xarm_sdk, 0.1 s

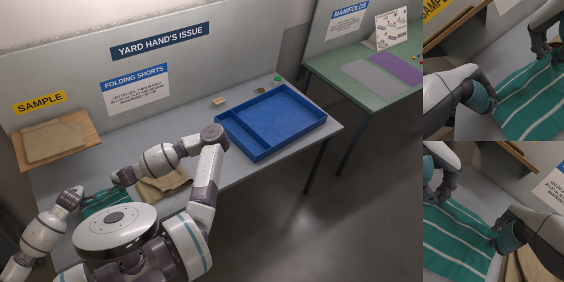R 666 -112 893, 0 1 -100, 100 7 0, 0, tips 22 51 152, 31 69 154, 6 68 153. L 677 83 893, 0 -2 -100, -99 13 0, 0, tips 20 -50 152, 26 -69 154, 6 -66 153. Base. Camera -400 28 2328, 57 -38 -73, -53 -85 2
right.set_servo_cartesian([665.9, -111.6, 892.9, 179.9, -0.6, 93.8])
right.set_gripper_position(0)
right.move_thumb(22.5, 51.0, 151.5)
right.move_index(31.3, 69.2, 153.8)
right.move_middle(6.4, 68.0, 153.0)
left.set_servo_cartesian([676.6, 82.7, 893.1, -179.8, -0.9, -97.2])
left.set_gripper_position(0)
left.move_thumb(19.8, -50.2, 151.7)
left.move_index(25.5, -69.2, 154.3)
left.move_middle(6.1, -66.0, 152.9)
base.move(0.0, 0.0, 0.0)

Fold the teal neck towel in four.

right.set_servo_cartesian([665.4, -111.6, 899.6, 180.0, -0.6, 93.8])
right.move_thumb(24.9, 78.6, 138.5)
right.move_index(29.4, 50.4, 145.5)
right.move_middle(6.8, 60.2, 149.6)
left.set_servo_cartesian([676.1, 84.0, 899.6, -179.9, -0.9, -97.2])
left.set_gripper_position(3)
left.move_thumb(25.8, -78.5, 139.3)
left.move_index(28.7, -46.8, 144.7)
left.move_middle(6.7, -58.5, 149.4)
base.move(0.0, -0.2, 0.0)
